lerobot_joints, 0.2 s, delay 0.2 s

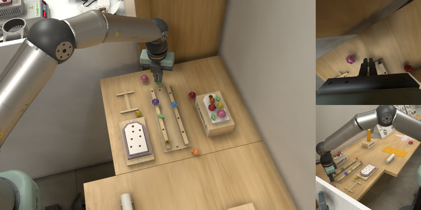R joints 54 58 -4 67 3 56 -34, 403 -544 833, -2 1 -100, -41 -91 0, 4. Torso joints 511. Camera -297 -404 1684, 56 -11 -82, -23 -97 -4
{"j1.pos": 54.1, "j2.pos": 57.9, "j3.pos": -3.5, "j4.pos": 67.2, "j5.pos": 2.9, "j6.pos": 56.1, "j7.pos": -33.8, "grip.pos": 4, "t1.pos": 511.3}

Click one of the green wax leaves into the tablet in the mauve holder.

{"j1.pos": 58.4, "j2.pos": 50.1, "j3.pos": -1.8, "j4.pos": 75.9, "j5.pos": 2.1, "j6.pos": 56.0, "j7.pos": -42.4, "grip.pos": 0, "t1.pos": 511.2}
